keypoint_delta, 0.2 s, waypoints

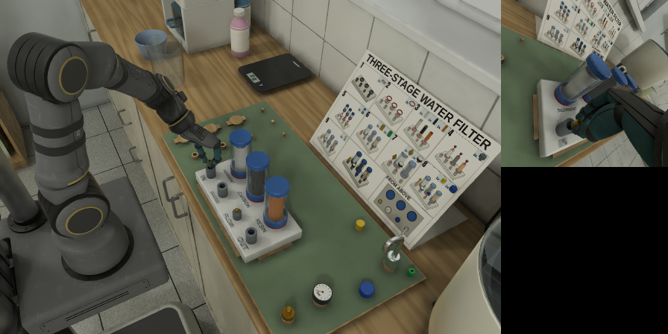R -107 721 712, 0 100 0, 93 0 -38, 5, tips 12 29 105, 18 48 106, 3 45 105. Base. Camera 822, 0 72 69, 100 1 0

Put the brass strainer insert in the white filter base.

R500512503506501498496501502t501508498i499494498m500498499 B501499500
